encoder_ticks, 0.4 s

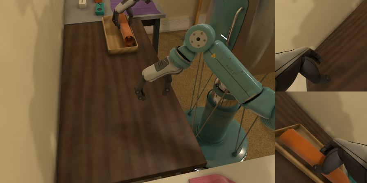R joints 35 69 -50 115 36 -53 50, 465 -339 58, 0 -1 -100, 100 4 0, 35, tips 15 19 125, 21 69 126, 4 69 126. L joints 25 38 -26 131 23 -94 41, 443 221 122, 0 0 -100, -100 1 0, 52, tips 15 -13 125, 21 -81 125, 4 -80 125. Torso joints 317. Base. Camera 577 680 608, -13 -69 -71, -98 18 0
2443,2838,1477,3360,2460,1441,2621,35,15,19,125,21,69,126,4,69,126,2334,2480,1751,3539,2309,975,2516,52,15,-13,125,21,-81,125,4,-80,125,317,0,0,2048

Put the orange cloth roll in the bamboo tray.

2464,2765,1465,3259,2454,1461,2571,21,17,49,116,20,49,120,5,58,122,2333,2480,1751,3539,2309,975,2517,52,16,-13,125,22,-80,125,4,-80,125,317,0,0,2048
